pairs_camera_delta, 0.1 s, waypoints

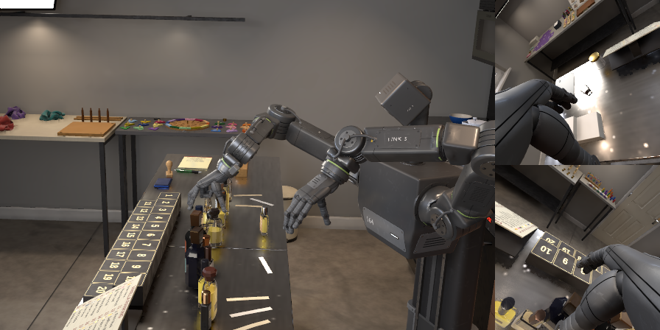R -114 121 1751, -3 98 20, -98 -7 20, 81, tips 13 -10 103, 20 88 104, 5 89 105, -9 34 56, -18 33 52. L 133 130 1362, -2 96 28, 93 -9 36, 81, tips 13 10 103, 18 -89 104, 3 -89 105, -11 -90 102, -24 -88 86. Base. Camera 1810, 2 -96 -28

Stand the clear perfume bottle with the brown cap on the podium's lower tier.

R: position x=-1 y=+29 z=+8 rotation rx=+0.1 ry=-0.7 rz=+0.0 grip=-16 thumb thumb_x=+0 thumb_y=+11 thumb_z=+1 index index_x=+0 index_y=-14 index_z=+1 middle middle_x=+0 middle_y=-12 middle_z=+0 ring ring_x=+0 ring_y=+0 ring_z=+0 little little_x=+0 little_y=+0 little_z=-1 | L: position x=+0 y=+0 z=+0 rotation rx=+0.0 ry=+0.0 rz=+0.1 | base forward=+0 left=+0 turn_left=+0.0
